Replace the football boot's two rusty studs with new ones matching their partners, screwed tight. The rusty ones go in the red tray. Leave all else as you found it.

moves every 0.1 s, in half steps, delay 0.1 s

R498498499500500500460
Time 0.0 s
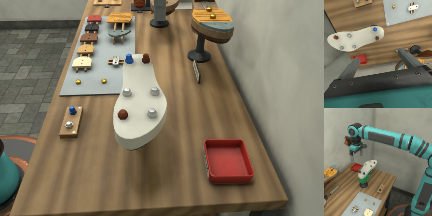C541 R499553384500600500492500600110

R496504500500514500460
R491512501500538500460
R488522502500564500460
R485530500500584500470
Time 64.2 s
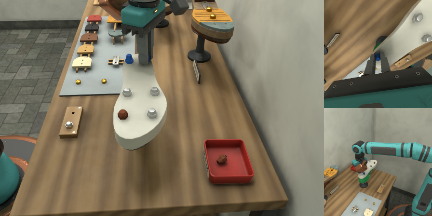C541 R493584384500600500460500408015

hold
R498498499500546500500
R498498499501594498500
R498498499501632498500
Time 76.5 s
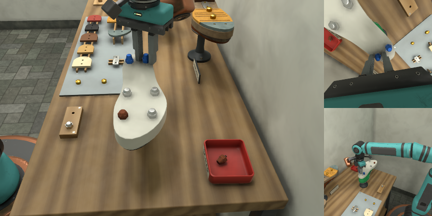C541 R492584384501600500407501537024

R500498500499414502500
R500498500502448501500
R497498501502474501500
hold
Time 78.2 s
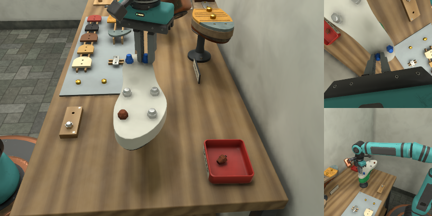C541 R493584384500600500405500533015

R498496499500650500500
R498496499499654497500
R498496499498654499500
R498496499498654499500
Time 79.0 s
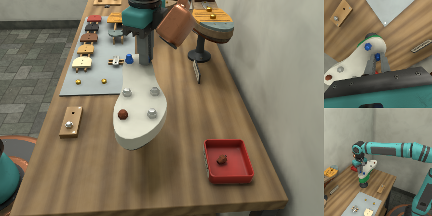C541 R493584384500600500539500592015

R497496501500654500500
R497496501500654500500
R497496501500654500500
R497496501500654500500
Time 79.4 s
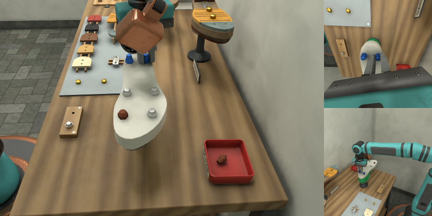C541 R493584384500600500597500523015

R497496501500652500500
R497496501501642498500
R499496502501628498500
R499496502501608498500
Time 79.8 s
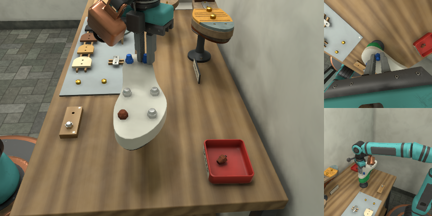C541 R492585384500600500584500446015

R499496502500588500500
R499496502500570500500
R498496499500554500500
R498496499501536498500
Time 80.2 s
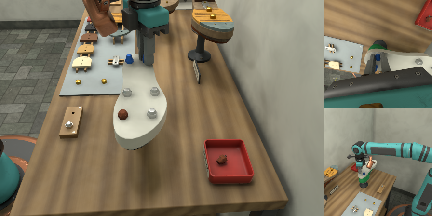C541 R493585384500600499554499416016

R498496499501520498500
hold
hold
hold
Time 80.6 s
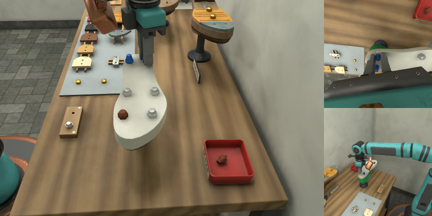C541 R493584384500600500541500409016

hold
hold
hold
R498494499
hold
hold
R498494499500502500511
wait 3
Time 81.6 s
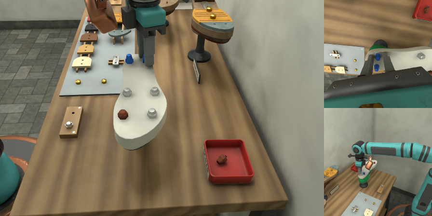C541 R493584384500600500540499408027

R498494499
R498486499
R498470499
R496454498
R494448482500502500500
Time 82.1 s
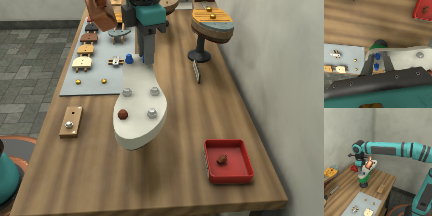C541 R493583384500600500540500408027

R490454457500506500500
R485468422500512500500
R480480389500522500500
R475490365500530500500
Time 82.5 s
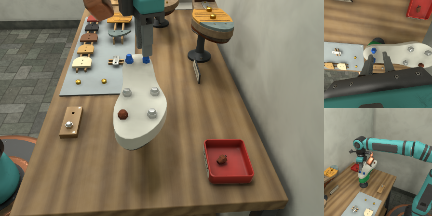C541 R492576379500600500537500407027

R471494353500536500500
R470498355500538500500
R472498362498536499500
R477502380498528499500
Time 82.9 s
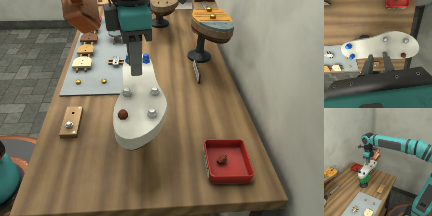C541 R488574357500600501521500402027

R480504403498518499500
R486510431497510501500
R490512457
R495512476
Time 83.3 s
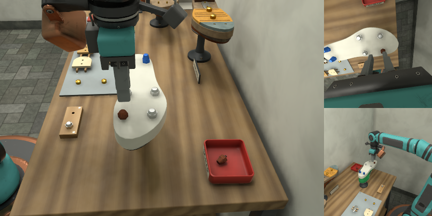C541 R485575341500600500509500400027

R497508488500502500500
hold
hold
hold
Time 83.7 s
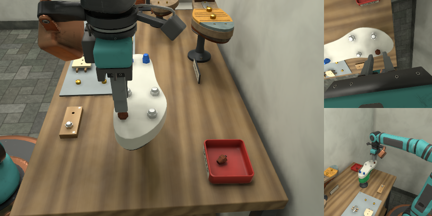C541 R485577337500600500507500400027

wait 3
R498500504
hold
hold
R497498501
hold
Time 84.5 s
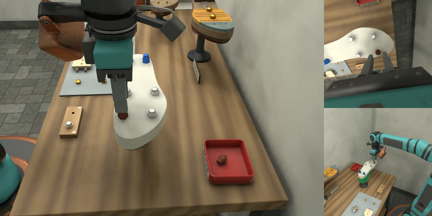C541 R485577338500600500507500400027

hold
R497506501
R497516501
R497524501
R497528501
R497526501
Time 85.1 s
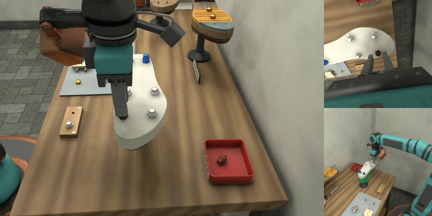C541 R485580338500600500507500400027

R497522501
R497516501
R497510501
hold
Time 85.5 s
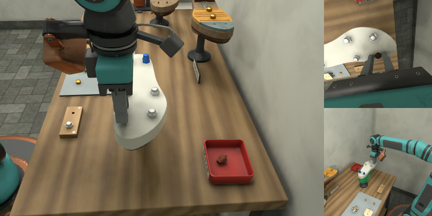C541 R484584338500600500507500400027

hold
R498500499
hold
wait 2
R497498501500500500473
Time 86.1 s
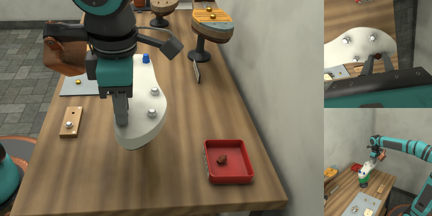C541 R484584338500600500507500400027

hold
hold
hold
R497498501500494500500
R497498501500464500500
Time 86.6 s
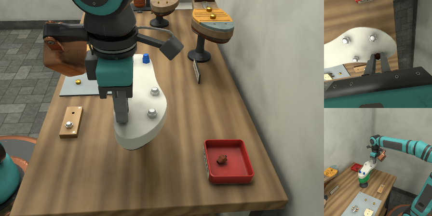C541 R484584338500600500507500400015

R497498501500428500500
R497498501500390500500
R497498501500368500500
R497498501500354500500
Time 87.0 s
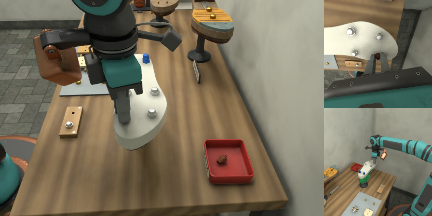C541 R484584338500600500544500410015

R497498501497348501500
R497498501497346501500
R497498503497346501500
R497498503500346500500
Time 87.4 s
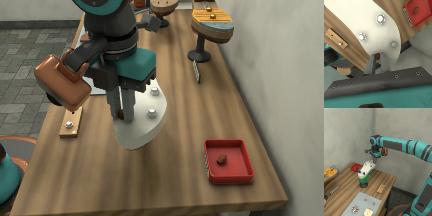C541 R485584337500600500592500461015

R497498503500346500500
R497498503500346500500
R497498503499346502500
R497498503499346502500
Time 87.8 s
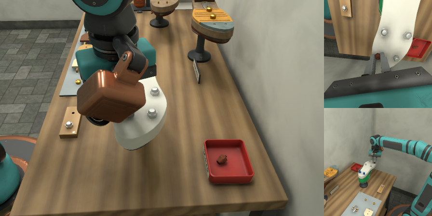C541 R485584337500600500586500551015

R497498503500346500500
R497498503500346500500
R497498503500346500500
R495498502500346500500
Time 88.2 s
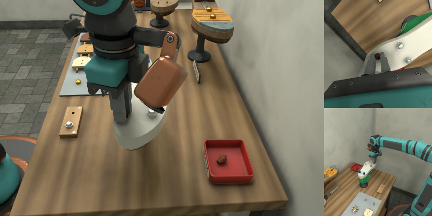C541 R485584338500600500520500598015

R495498502500346500500
R496498500500346500500
R496498500499346502500
R496498500499346502500
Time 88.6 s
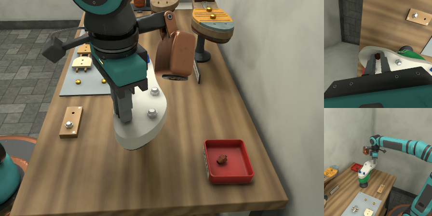C541 R485584338501600500440501580015

R496498500499346502500
R497498501499346502500
R497498501499348502500
R497498501499354502500
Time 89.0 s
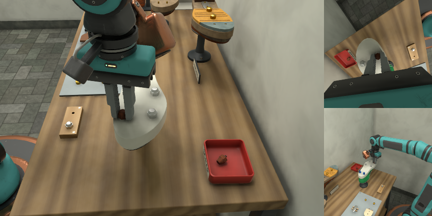C541 R485584338501600499400501509015

R497498501499366502500
R497498501499390502500
R497498501499416502500
R497498501499448502500
